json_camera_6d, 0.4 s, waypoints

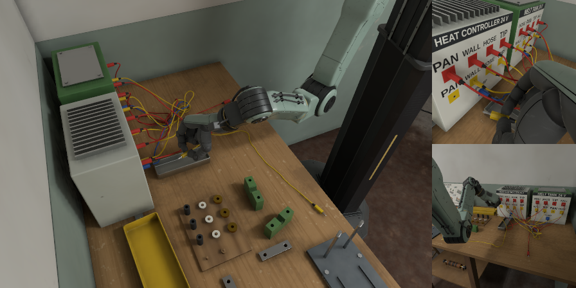R -80 29 884, -34 81 47, -63 -57 53, 0, tips 22 44 129, 25 67 131, 8 54 76, -14 52 67. Base. Camera 827, -1 -67 -74
{"arm": {"position": [-0.080, 0.029, 0.884], "rotation": [-0.696, 0.116, -0.708, -0.631, -0.568, 0.528], "gripper": 0.000, "thumb": [0.022, 0.044, 0.129], "index": [0.025, 0.067, 0.131], "middle": [0.008, 0.054, 0.076], "ring": [-0.014, 0.052, 0.067]}, "base": [0.000, 0.000, 0.000]}

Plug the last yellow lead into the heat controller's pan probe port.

{"arm": {"position": [-0.135, 0.056, 0.889], "rotation": [-0.814, -0.008, -0.580, -0.428, -0.666, 0.611], "gripper": 0.000, "thumb": [0.025, 0.062, 0.118], "index": [0.028, 0.049, 0.120], "middle": [0.008, 0.055, 0.075], "ring": [-0.014, 0.052, 0.067]}, "base": [0.000, 0.000, 0.000]}
